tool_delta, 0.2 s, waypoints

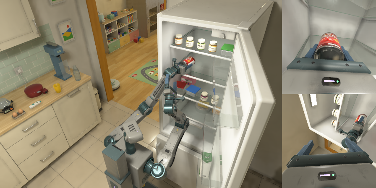R 152 781 1176, 15 -50 85, 48 79 38, 110. L 316 841 1490, 75 2 66, 66 -6 -75, 74. Camera 2264, -4 60 80, 100 7 0

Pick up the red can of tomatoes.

R500498499500500500501 L530530441484498479490
